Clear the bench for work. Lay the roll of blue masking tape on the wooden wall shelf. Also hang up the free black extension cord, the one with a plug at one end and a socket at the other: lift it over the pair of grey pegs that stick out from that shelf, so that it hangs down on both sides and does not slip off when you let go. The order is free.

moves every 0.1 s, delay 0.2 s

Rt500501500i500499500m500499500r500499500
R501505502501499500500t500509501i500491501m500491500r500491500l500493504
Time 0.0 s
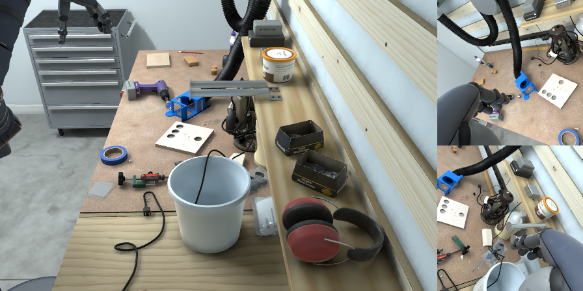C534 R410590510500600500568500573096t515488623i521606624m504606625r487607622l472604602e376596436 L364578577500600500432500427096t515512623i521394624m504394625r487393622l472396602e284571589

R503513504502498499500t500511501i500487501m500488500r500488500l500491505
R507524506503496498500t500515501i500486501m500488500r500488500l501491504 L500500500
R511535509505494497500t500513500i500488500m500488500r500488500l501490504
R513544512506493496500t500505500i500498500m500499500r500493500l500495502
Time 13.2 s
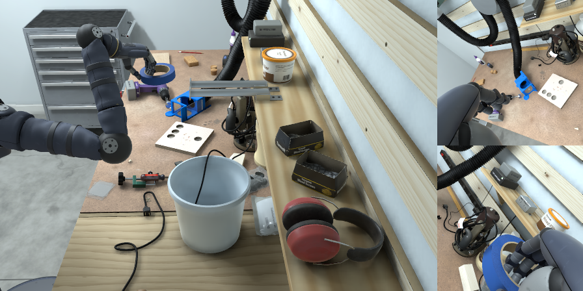C534 R439636553524596517578471555013t516530624i521562625m504554625r488555621l472556609e425656480 L363578577500600500432500427096t515512623i521394624m504394625r487393622l472396602e284571589

R537483465500513500500t500533486e493481471
R541488468500513500500e494489480 Le499498502
R544494472500513500500
R546498475500512499500
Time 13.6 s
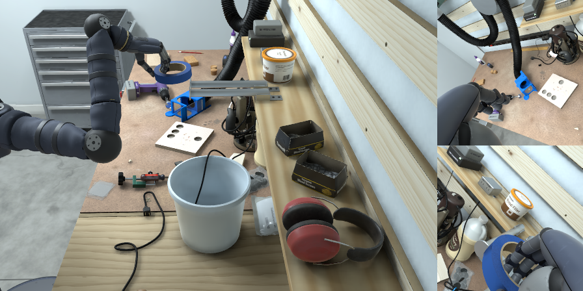C534 R456628537526596512588471538013t516530624i521562625m504554625r488555621l472556609e423647467 L363578576500600500432500427096t515512623i521394624m504394625r487393622l472396602e284570589

R547501477500511499500
R548504479500511499500
R549506480500510499500
R549507482499509499500
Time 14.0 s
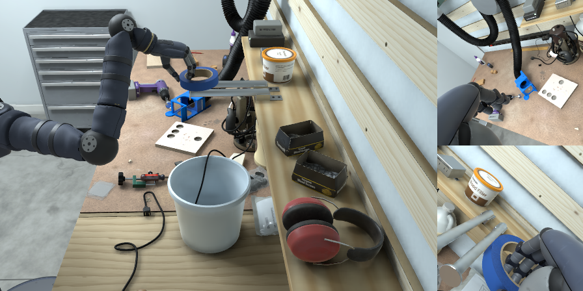C534 R477628526527596507593472522013t516530624i521562625m504554625r488555621l472556609e422647465 L364578577500600500432500427096t515512623i521394624m504394625r487393622l472396602e284571589

R548507485499508499500
R547508488500507498500
R547509492500506498500
R546510494500505499500
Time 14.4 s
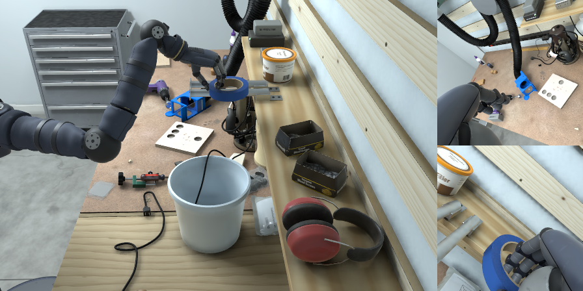C534 R501632518528596503595472509013t516530624i521562625m504554625r488555621l472556609e424647469 L364578577500600500432500427096t515512623i521394624m504394625r487393622l472396602e284571589

R545511496500503499500
R544512498499502499500
R542512501
R538512503500501498500
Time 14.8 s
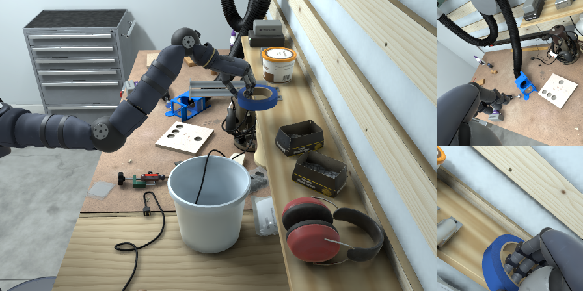C534 R518637516528596502596472505013t516530624i521562625m504554625r488555621l472556609e426644480 L364578576500600500432500427096t515512623i521394624m504394625r487393622l472396602e284571589

R528509503
R519505503
R509501503
R502500503
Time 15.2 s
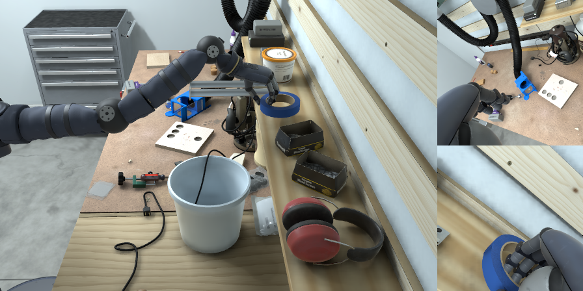C534 R532641516528596502596472504013t516530624i521562625m504554625r488555621l472556609e426637492 L364578577500600500432500427096t515512623i521394624m504394625r487393622l472396602e284571589

hold
hold
hold
hold
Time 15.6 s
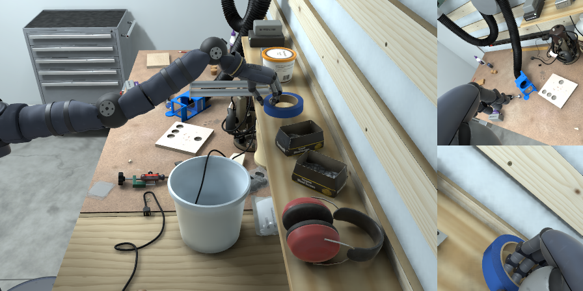C534 R532642517529596502596471504013t516530624i521562625m504554625r488555621l472556609e426637493 L364578576500600500432500427096t515512623i521394624m504394625r487393622l472396602e284571589

R499498501
R499498502
hold
hold
hold
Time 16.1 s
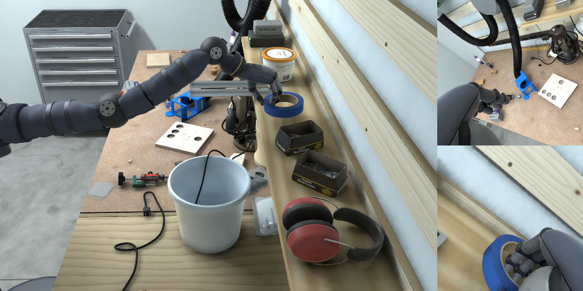C534 R532641517529596502596471504013t516530624i521562625m504554625r488555621l472556609e426637493 L364578577500600500432500427096t515512623i521394624m504394625r487393622l472396602e284571589

R501506501
R502512502
R502516502
R502516502
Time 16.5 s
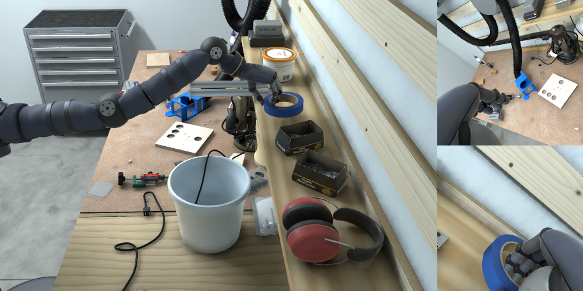C534 R533644518529596502596471504013t516530624i521562625m504554625r488555621l472556609e426638493 L364578577500600500432500427096t515512623i521394624m504394625r487393622l472396602e284571589

R501514501
R499509501
R499504500t499533486i499483494m501491496r501494497
hold
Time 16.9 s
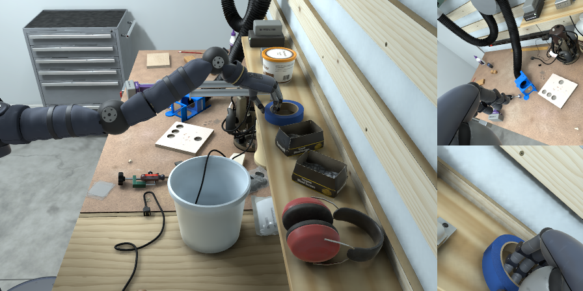C534 R533650519529596502595470504013t516530624i521562625m504554625r488556621l472556609e427643491 L364578577500600500432500427096t515512623i521394624m504394625r487393622l472396602e284571589

R500502500
R500502500
hold
hold
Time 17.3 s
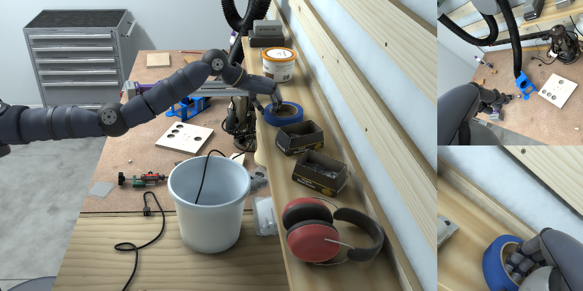C534 R533650519530596502595470504013t516530624i520562625m505554625r488556621l472556609e427643491 L363578577500600500432500427096t515512623i521394624m504394625r487393622l472396602e284571589

Rt499525491i500487495m500493496r500496498
Rt499509498i500495499m500498499r500499499
Rt500499500i500501500m500501500r500501500l500501500
Rt500498500i500502500m500502500r500502500l500503500
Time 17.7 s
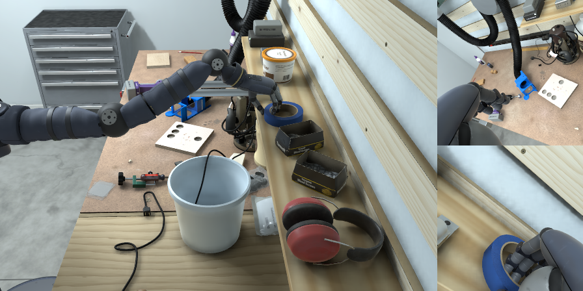C534 R533650519529596502595470504015t516529624i521563625m505555625r488557621l472556609e427643491 L363578577500600500432500427096t515512623i521394624m504394625r487393622l472396602e284571589

Rt500497500i500503500m500503500r500503500l500504500
Rt500496500i500504500m500504500r500504500l500505500
Rt499490500i500512500m500513500r500513500l500515500
Rt499480500i500519500m500524500r500517500l500523500
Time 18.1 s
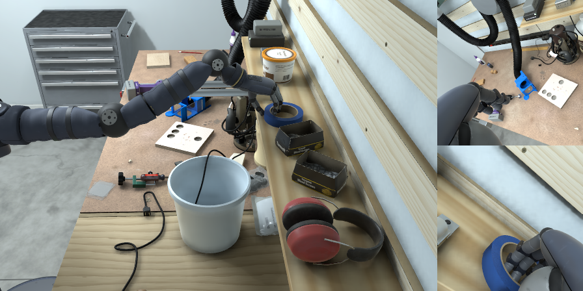C534 R533650518529596502596471504020t516527624i521566626m505558625r488560621l472559609e427643491 L363578577500600500432500427096t515512623i521394624m504394625r487393622l472396602e284571589

Rt499469499i500524500m499527500r500522501l498527500
Rt500461497i500525500m499528500r500524501l498524497
Rt501456492i500520499m499523501r500525501l500519495
Rt500478495m500520499r500519499l502513495
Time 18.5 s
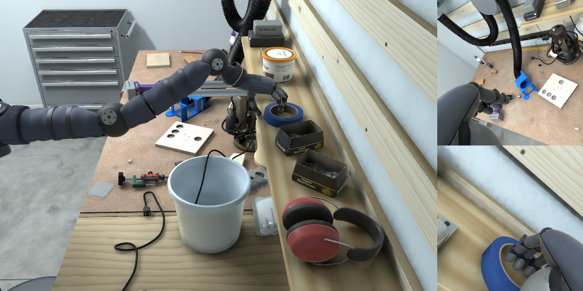C534 R533650518529596502596471504073t515501625i521592626m505587626r488584622l470589609e427643491 L363578577500600500432500427096t515512623i521394624m504394625r487393622l472396602e284571589

Rt500499500i500506498r500512499l502508496
Rt499507503r500508499l501505497
R499499500
Rt500505502
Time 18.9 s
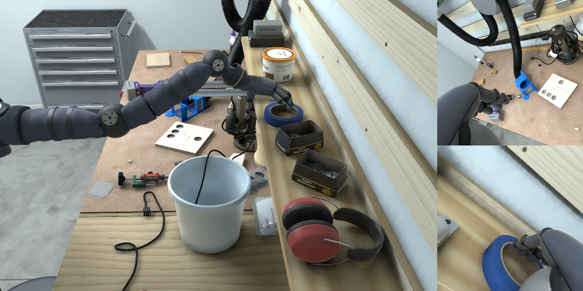C534 R533651518529596502596471504096t515483621i521605624m504606625r488604622l472600605e427643491 L364578577500600500432500427096t515512623i521394624m504394625r487393622l472396602e284571589

Rt500502501
hold
R500499500
R500492500
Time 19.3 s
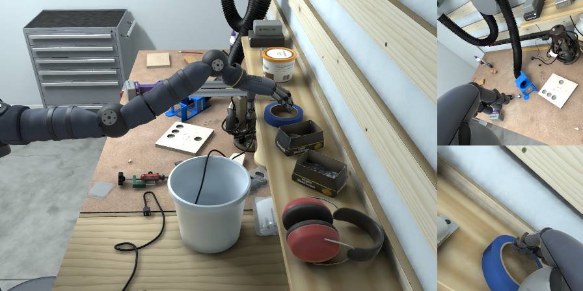C534 R533651518529596502595471504096t515488623i521606624m504607625r488607622l472602604e427643491 L364578577500600500432500427096t515512623i521394624m504394625r487393622l472396602e284571589

R498483500
R492473499
R486469496
R476477492
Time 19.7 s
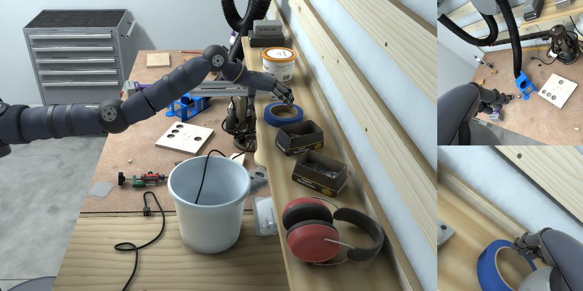C534 R532644518529596502596471504096t515488623i521606624m504607625r488607622l472602604e426639492 L364578577500600500432500427096t515512623i521394624m504394625r487393622l472396602e284571589

R468489489
R462497487e496520457
R455501486e492517452
R450503485500500502500e488514453 Le501502498
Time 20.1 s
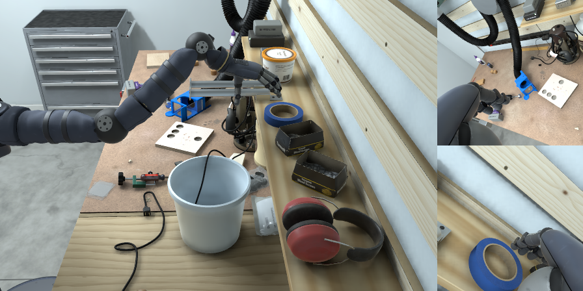C534 R517637513530595501595470504096t515488623i521606624m504607625r488607622l472602603e426645479 L364578577500600500432500427096t515512623i521394624m504394625r487393622l472396602e284571589

R449505486500500504500e485508458
R449506487500499505500
R450508487500499506500
R451510486500500508500
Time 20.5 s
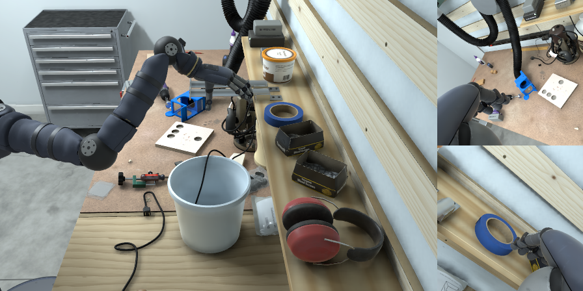C534 R498639507527596501596473504096t515488623i521606624m504607625r488607622l472602603e420650458 L363578576500600500432500427096t515512623i521394624m504394625r487393622l472396602e284571589

R452512486500500510500
R453513486500500510500
R453514487500500511500
R454513488500500511500
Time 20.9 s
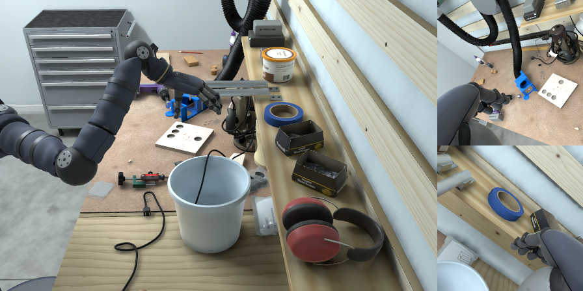C534 R474645500515599500599485504096t515488623i521606624m504607625r488607622l472602603e411647443 L364578577500600500432500427096t515512623i521394624m504394625r487393622l472396602e284571589

R458512489500499510500
R466510491500499508500
R477507494500500506500
R487504497500500504500
